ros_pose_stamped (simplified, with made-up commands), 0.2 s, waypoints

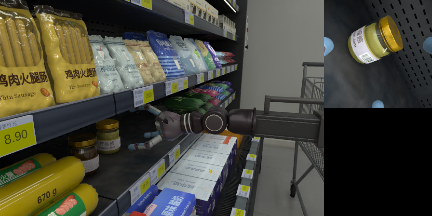R 642 718 83, 62 75 -23, 74 -46 49, 120, tips 0 -68 147, 59 34 147, -59 34 147. Camera -92 919 319, 91 -35 -21, -36 -93 1
pose: {position: {x: 0.6421, y: 0.7179, z: 0.0833}, orientation: {x: -0.599, y: -0.507, z: -0.610, w: 0.109}}
gripper: {position: 0.1200}
thumb: {thumb_x: 0.0000, thumb_y: -0.0676, thumb_z: 0.1467}
index: {index_x: 0.0593, index_y: 0.0342, index_z: 0.1466}
middle: {middle_x: -0.0589, middle_y: 0.0339, middle_z: 0.1468}

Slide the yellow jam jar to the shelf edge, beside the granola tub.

pose: {position: {x: 0.6489, y: 0.7304, z: 0.0832}, orientation: {x: -0.598, y: -0.507, z: -0.610, w: 0.110}}
gripper: {position: 0.1198}
thumb: {thumb_x: 0.0000, thumb_y: -0.0677, thumb_z: 0.1466}
index: {index_x: 0.0599, index_y: 0.0344, index_z: 0.1466}
middle: {middle_x: -0.0583, middle_y: 0.0335, middle_z: 0.1473}
